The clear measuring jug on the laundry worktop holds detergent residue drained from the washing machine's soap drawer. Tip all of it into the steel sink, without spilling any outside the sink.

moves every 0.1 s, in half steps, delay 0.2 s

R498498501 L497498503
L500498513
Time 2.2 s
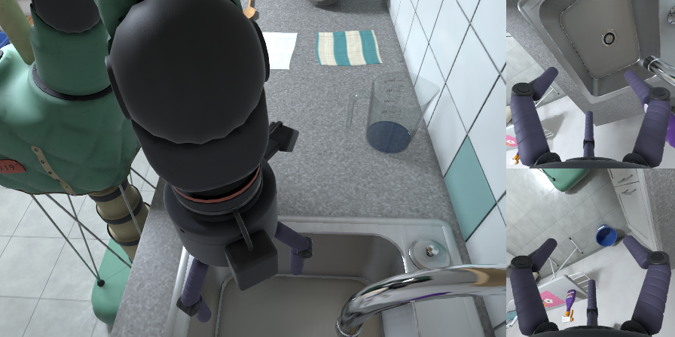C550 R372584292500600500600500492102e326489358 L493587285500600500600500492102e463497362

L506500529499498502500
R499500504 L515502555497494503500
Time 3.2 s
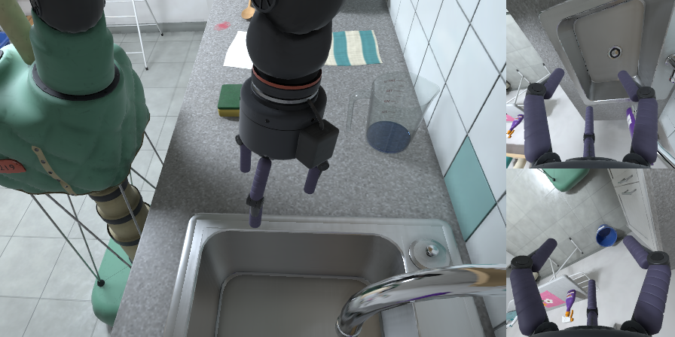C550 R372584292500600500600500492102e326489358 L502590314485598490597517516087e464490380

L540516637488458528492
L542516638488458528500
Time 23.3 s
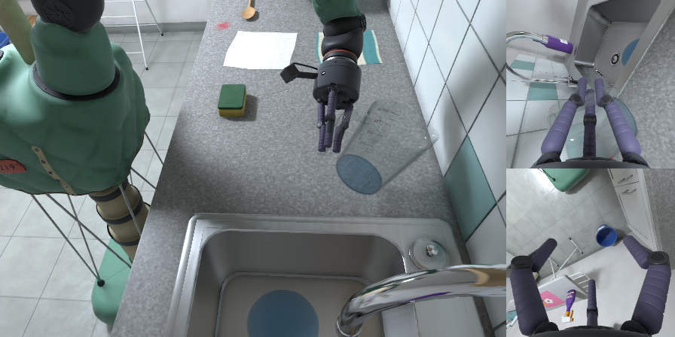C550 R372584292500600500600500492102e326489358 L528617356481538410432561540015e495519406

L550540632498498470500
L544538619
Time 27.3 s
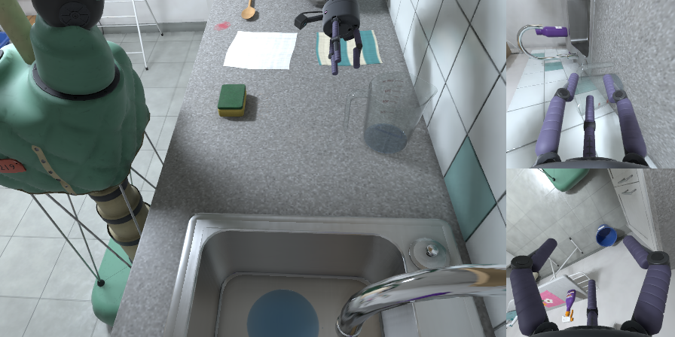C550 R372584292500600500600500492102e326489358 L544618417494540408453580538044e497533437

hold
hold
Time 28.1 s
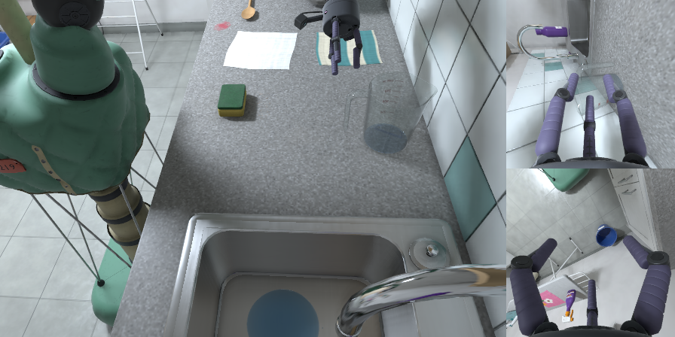C550 R372584292500600500600500492102e326489358 L544618417494540408453580538044e497533437

done
